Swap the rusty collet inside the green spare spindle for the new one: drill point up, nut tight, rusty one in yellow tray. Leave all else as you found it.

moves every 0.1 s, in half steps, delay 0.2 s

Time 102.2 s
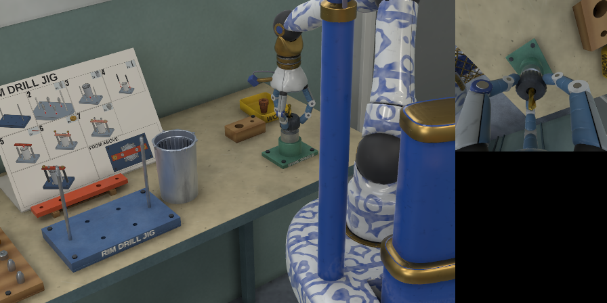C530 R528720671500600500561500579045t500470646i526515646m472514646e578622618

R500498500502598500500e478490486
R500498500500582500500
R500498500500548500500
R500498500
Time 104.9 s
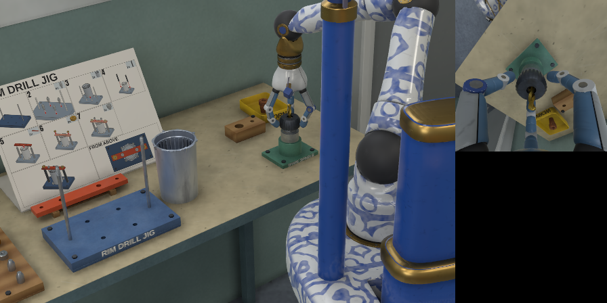C530 R528720671500600500409500542061t500462646i533519646m467519647e594635629

R500500500500392500500
R500500500500392500500
R500500500498390500500e517540521
R500500500498390500500
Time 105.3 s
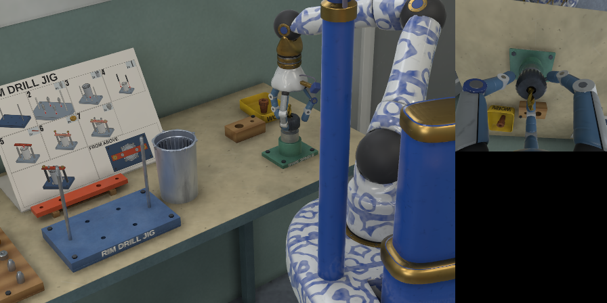C530 R528720672500600500407500463061t500462646i533519646m467519647e599643633

R500500500500390500500e513540520
R500500498500392500500
R500500500500390500500
R498500500500392500500t500502501i498499501m503498500e505536517
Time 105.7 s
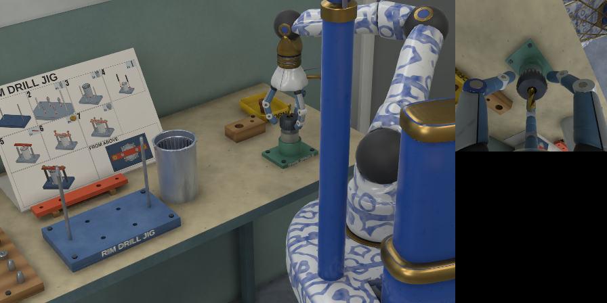C530 R528720672500600500464500407061t500462646i533519646m467519647e602652637

R500500500500402500500t500504501i496498501m505497500
R500500500500418500500t500504500i496498500
R500500500500452500500t500506500i495497500m505497500
Rt500506500i495497500m502499500
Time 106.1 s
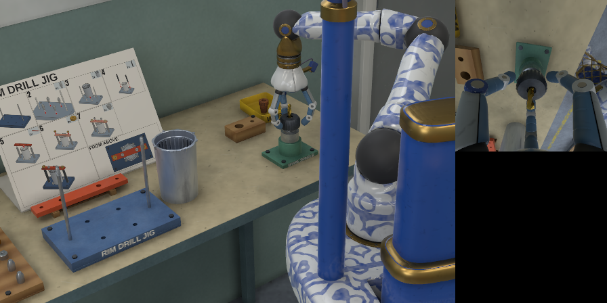C530 R528720672500600500538500408055t500464647i531518647m470517647e603658640

R500500500500498500500t500505500i495497500m501500500
Rt500501500i499499500m502500500
R500500500500506500500t500507497i491494496m511494496
R500500500500534500500t500513495i482490492m519489492e500496498
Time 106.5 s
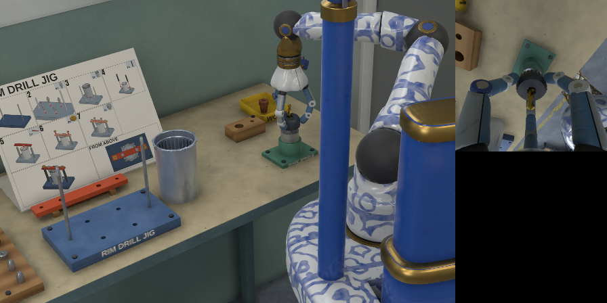C530 R528720672500600500551500414049t500469647i528516647m471516647e603659640

R500500500500566500500t500518493i476487489m524486489
R500500500500592500500e496474489
R502498500500604498500
R502498502500608500500e490466484
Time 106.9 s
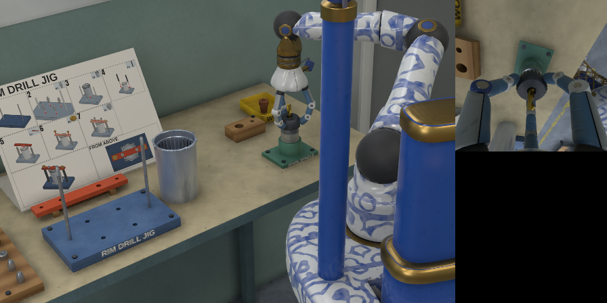C530 R528720672500600500520500402046t500470646i527515646m472515646e603655639

R500498502502610500500
R500498502502612500500e489464482
R500498500500610500500
R502498500500608500500e485464481
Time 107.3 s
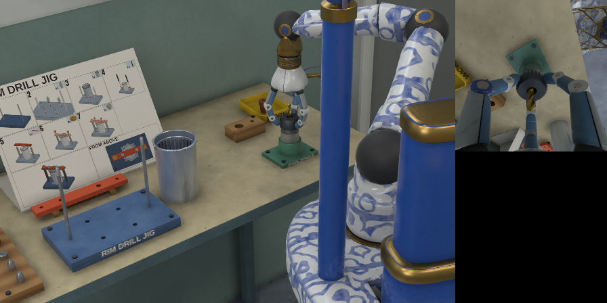C530 R528720672500600500442500419045t500470646i527515647m473516646e600647635

R500498500502610498500
R500498500502610498500e479462480
R500498500500610500500
R500498500500610500500
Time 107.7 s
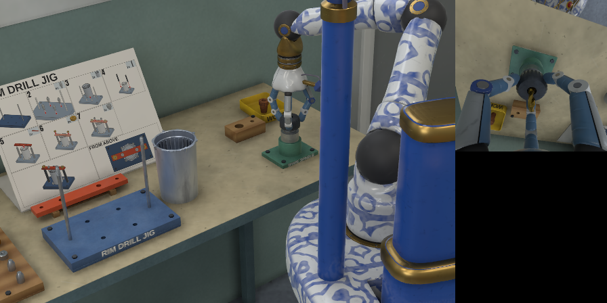C530 R528720671500600500401500487045t500470646i527515647m473515646e596639631

R500498500502610500500e474464475
R500498500502610500500i476489489
R500498500500610500500
R500498500500610498500e467470478
